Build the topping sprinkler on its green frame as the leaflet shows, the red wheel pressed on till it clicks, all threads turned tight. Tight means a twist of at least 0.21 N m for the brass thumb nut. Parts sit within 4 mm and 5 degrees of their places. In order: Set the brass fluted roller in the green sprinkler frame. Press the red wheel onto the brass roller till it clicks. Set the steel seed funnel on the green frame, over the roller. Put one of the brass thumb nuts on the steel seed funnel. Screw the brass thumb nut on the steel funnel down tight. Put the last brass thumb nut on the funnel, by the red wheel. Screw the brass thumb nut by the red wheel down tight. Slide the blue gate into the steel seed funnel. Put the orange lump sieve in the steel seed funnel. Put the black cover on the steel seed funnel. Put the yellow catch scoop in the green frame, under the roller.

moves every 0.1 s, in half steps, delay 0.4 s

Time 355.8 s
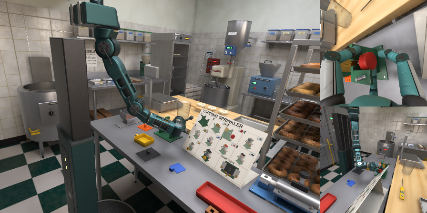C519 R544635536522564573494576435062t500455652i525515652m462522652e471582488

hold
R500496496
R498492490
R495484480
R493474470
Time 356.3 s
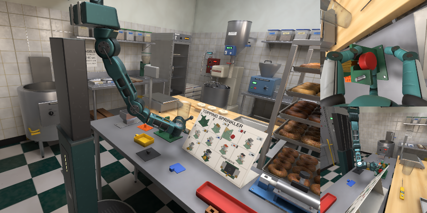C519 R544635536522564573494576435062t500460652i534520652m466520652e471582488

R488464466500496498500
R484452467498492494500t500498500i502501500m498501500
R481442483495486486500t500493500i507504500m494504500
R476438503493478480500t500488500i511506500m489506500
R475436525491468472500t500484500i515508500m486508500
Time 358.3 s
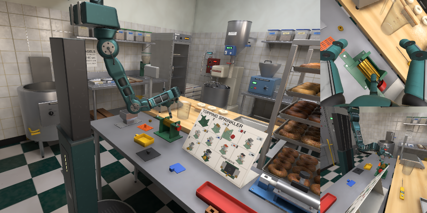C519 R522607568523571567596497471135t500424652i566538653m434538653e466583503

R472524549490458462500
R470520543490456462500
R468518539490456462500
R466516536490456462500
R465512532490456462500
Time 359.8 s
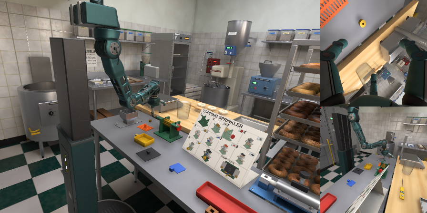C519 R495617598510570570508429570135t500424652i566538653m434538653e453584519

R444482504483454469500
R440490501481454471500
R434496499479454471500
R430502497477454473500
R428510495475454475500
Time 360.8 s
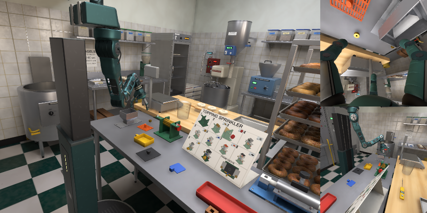C519 R462614598502590543417477551135t500424652i566538653m434538653e438585522

R449522484475464481500
R461516486479472485500
R473512489486480491500
R486506495492488494500
hold
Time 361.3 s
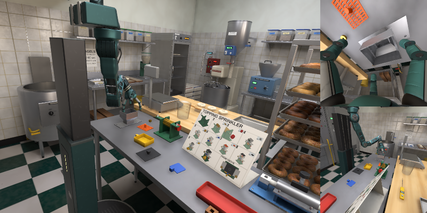C519 R446621593509598519402506517135t500424652i566538653m434538653e430585523

hold
hold
hold
R498506506
R497514514500500502500
R495524518
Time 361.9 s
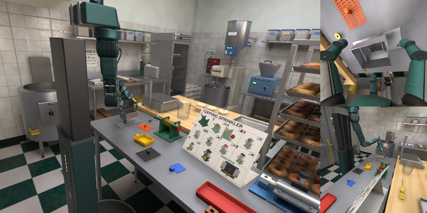C519 R442623592513598512401512506135t500424652i566538653m434538653e428585523

R497532518
R499538512
R502540506
R502534502
R502524500
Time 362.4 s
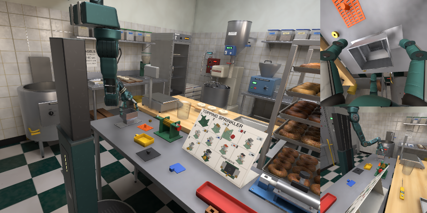C519 R441627594512599512401511506135t500424652i566538653m434538653e427584524

hold
hold
R500500500
Rt500503500i498499500m502499500
Rt500509500i493496500m507496500
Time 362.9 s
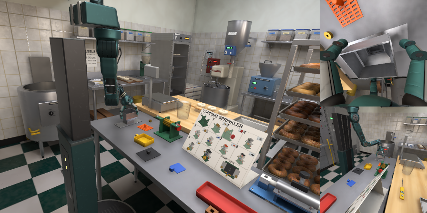C519 R441635596512599512401511507135t500424652i566538653m434538653e427584525

Rt500512500i490494500m510494500
Rt500510500i490494500m510494500
Rt500506500i490494500m510494500
Rt500504500i490494500m499500500
Rt500492500i490494500
Rt500501501i494496500m509495501
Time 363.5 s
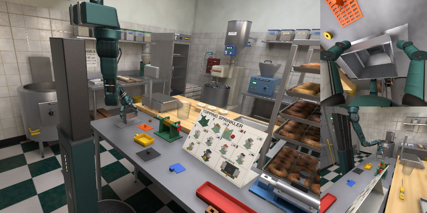C519 R441635596512599512401511506114t500435652i557533653m443533653e427584525

Rt500516501i478487497m528484498
Rt500533498i464479490m544475491
Rt500535496i461477487m545474488
Rm546474488
Rt500531496i465480488m547473487
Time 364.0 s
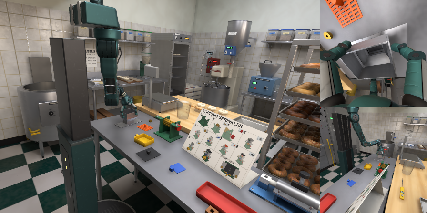C519 R441635596512599512401511506104t500435653i547527653m446531653e427584525

R500498500502500500500
Rm546473488
hold
hold
hold
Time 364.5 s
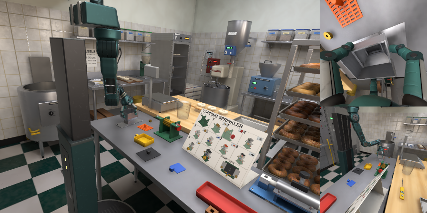C519 R441635596511599513401511507098t500439653i543525652m446531653e428584524

Ri465481488m545474488
R500496500i465482488
Ri465482489
Ri465482489m546473488
Ri464482489
Ri464482489
R500496500i464483489
R500486500i464483488m546473488
R502474502502504502500i464483488m546473488
R504464506508510504500i464483488
R506456510514516505500i464484488
R511454518520524507500i464484488
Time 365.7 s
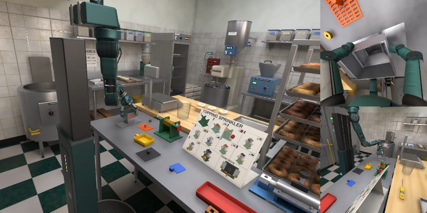C519 R441635596511599513401511507098t500439653i542524653m446531653e428584524

R515458523528532509500i464484488
R517462525533538513500i464484488
R517466525535542514500i463484488
R517470525537544516500i463485488
R515474523535544516500t499530497i463485489m546473488
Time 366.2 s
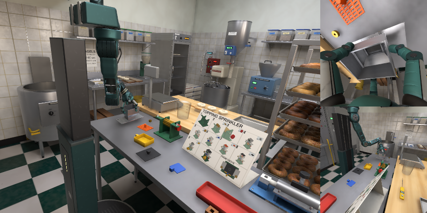C519 R443625600509597524403504523098t500439653i542524652m446531653e429583526

R511478520535544516500t499530497i463485489
R507480516535544518500t499530497i464485489
R502486510533544521500t499530497i464485489
R500490508531544521500t499530497i464485489
R498492504529546521500t499530497i464485489
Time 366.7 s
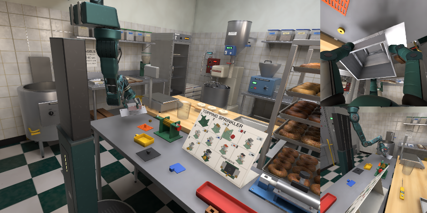C519 R448617607511586550420478556098t500439653i542524653m446531653e431583525

R498494500527548523500t499530497i464486489m547472487
R498498494525548523500t499529497i464486489m547472487
R502500492525548523500t499529497i464486489m547472487
R503500488523548525500t499529497i464486489m547472487
R507498484521548525500t499530497i464486489m547472487
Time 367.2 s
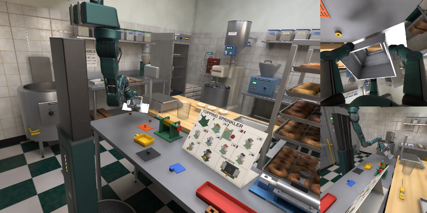C519 R449614610519573565452449572098t500439653i542524653m446531653e431585523

R511498479519550523500t499530497i464486489m547472486
R513496477517550523500t499530497i464487489m548472486
R515494473517550525500t499529497i464487489m547472486
R519494473515550525500t499529497i464487489m547472486
R521492471515552523500t499529497i464487489m548471486
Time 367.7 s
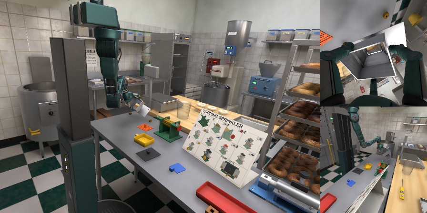C519 R449614608534565568500428569098t500439653i542524653m446531653e432586519

R523490469513552523500t499529497i465487489m548471485
R525488469513552523500t499529497i465488489m548471485
R527486469513552523500t499529497i465488489m548471485
R527484467513552523500t499529497i465488490m548471486
R528482465511552524500t499530497i465488490m548471486
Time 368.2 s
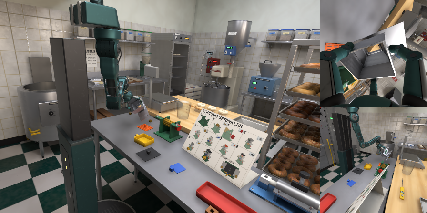C519 R455613600551567555551426543098t500439653i542524653m446531653e434587515

R530478465511550524500t499530497i465488490m548471486
R533476467513550523500t499529497i466488490m548471486
R533476467513552523500t499529497i466489490m547471486
R534474464511552524500t499529497i466489490m547471486
R536472464511552524500t499529497i466489490m548471485
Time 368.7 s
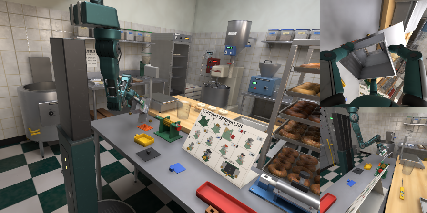C519 R463610591556575536579439503097t500439653i542524653m447531653e436588513

R538470464513552523500t499529497i466489490m548471485
R540470464513550523500t499529497i466489490m547471486
R544468464513550523500t499529497i466489490m547471486
R548468464513552523500t499529497i466490490m547471486
R553470466515552523500t499529497i466490490m547471486
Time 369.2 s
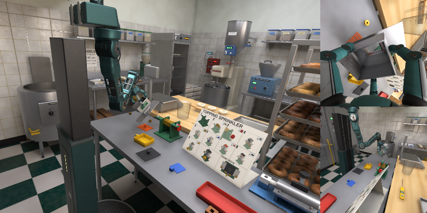C519 R472603581550585518581461456097t500439653i542524653m447531653e441588513

R559470465513550523500t499529497i466490490m547471486
R565472465513550523500t499529497i466490490m547471486
R572478465511550524500t499529497i467490490m547471486
R578482464511548526500t499529497i467490490m547471486
R585488466509544526500t499529497i467490491m546471486
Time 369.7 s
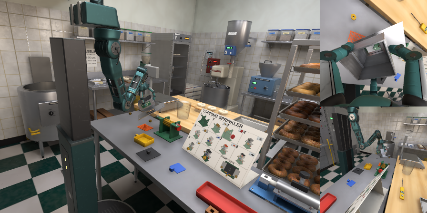C519 R485596571535593509556487418097t500439653i542524652m446531653e450586513

R589496468507540526500t499529497i467491491m546470486
R591504468507536526500t499529497i467491491m546470486
R587510468505532526500t499529497i467491491m547470486
R579512468505528526500t499529497i467491491m546470486
R567512473505524522500t499529497i467491491m546470486
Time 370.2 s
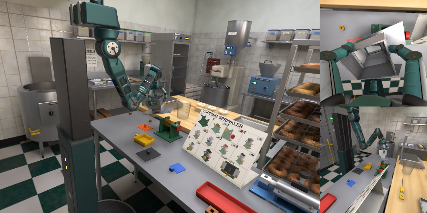C519 R503592563516598508520504402097t500439653i542524652m446531653e461583513

R549510478503518516500t499529497i467491491m546470486
R531506485502512510500t499529497i467492491m546470486
R516500493t499529497i467492491m546470486
R504498498500500502500t499529497i467492491m546470486
Rt499529497i467492491m546470486
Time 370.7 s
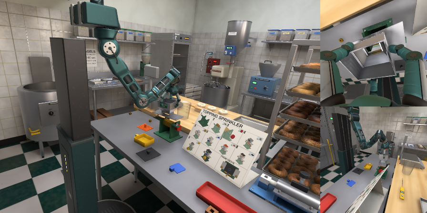C519 R525595554494599511489511401097t500439653i542524652m446531653e476577509

R498496500500500500500t499529497i467492491m546470486
Rt499529497i468492491m546470486
R500500498500502500500t499529497i468492491m546470486
R500504498t499529497i468493491m546470486
R498506500498502498500t499529497i468493491m546470486
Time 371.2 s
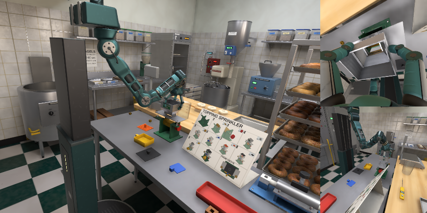C519 R529596552489599513483510402097t500439653i542524652m446531653e480575508

R498508500498502498500t499529497i468493491m546470486
R498508500t499529498i468493492m546470487
R498508498500502500500t499528497i468493492m546470486
R498508498t499528497i468493492m546470486
R500508500500500500500t498528497i468494492m546470486
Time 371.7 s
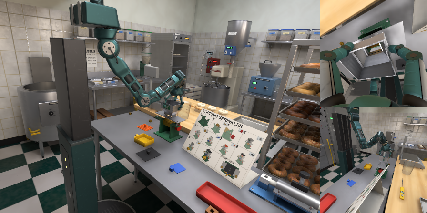C519 R529598552490599512481510402097t500439653i542524652m446531653e478576508

R500508500t498528497i468494492m546470486
R500508500t498528497i468494492m546470486
R500508500t498528497i468494492m546470486
R498508500t498528497i469494492m546470486
R498508498t498528497i469494492m545470486
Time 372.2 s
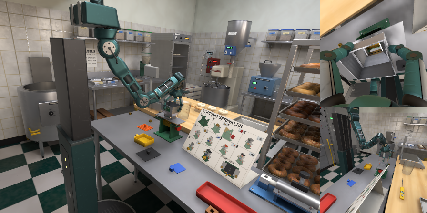C519 R529601552490599511481509402097t500439653i542524652m446531653e477577508

R500508498t498528497i469494492m545470486
R500506500t498528497i469495492m546469486
Rt498528497i469495492m545469486
Rt498528498i469495493m545470487
R500502500t498528498i469495493m545469487
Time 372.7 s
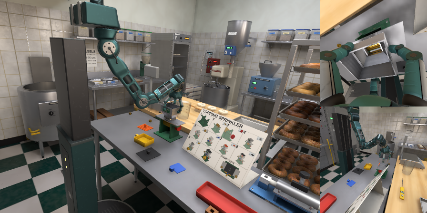C519 R529604552490599511481509402097t500439653i542524652m446531653e476577507

Rt498528498i469495493m545469487
R500498500t498528497i469495493m545469486
Rt498528498i469496493m545469487
R502498502t498528498i469496493m545469487
Rt498528498i469496493m545469487
R500498500t498528498i469496493m545469487
